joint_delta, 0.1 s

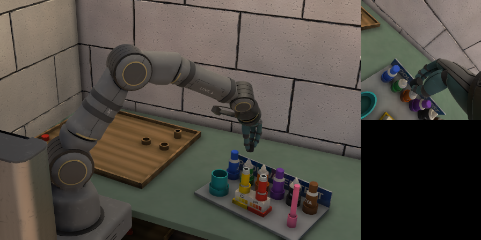R joints 45 28 1 90 33 35 -56, 482 -317 1014, 0 0 -100, 98 -20 0, 16, tips 13 24 104, 20 53 105, 6 52 105. Torso joints 578. Base. Camera -744 -634 1692, 82 36 -44, 41 -91 2

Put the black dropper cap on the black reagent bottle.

R554579483367503565485485t500509498i499496499m500493497 B500500500
